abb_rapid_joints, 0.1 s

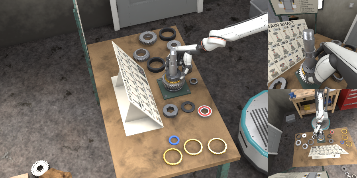R joints 3 9 97 -33 33 73, 771 -42 112, 47 33 -82, 57 -82 0, 46, tips 22 19 177, 21 112 178, 9 61 96, -14 57 86, -29 57 77. Torso joints 237. Camera 1065 1255 1510, -4 -66 -75, -98 15 -9
MoveAbsJ [3.0,9.0,96.9,-32.9,32.6,72.8], vmax, fine, tool0;
g_MoveTo 46.0;
Set_thumb [21.7,19.3,176.6];
Set_index [21.5,112.2,177.8];
Set_middle [8.9,61.1,96.3];
Set_ring [-13.6,57.4,86.1];
Set_little [-29.5,56.7,77.4];
Set_torso [237.2];

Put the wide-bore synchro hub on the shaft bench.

MoveAbsJ [3.0,8.9,96.8,-32.8,32.8,72.5], vmax, fine, tool0;
g_MoveTo 31.2;
Set_thumb [23.8,54.7,169.6];
Set_index [25.3,75.4,169.8];
Set_middle [8.9,61.1,92.3];
Set_ring [-14.6,58.4,82.1];
Set_little [-29.5,57.8,74.4];
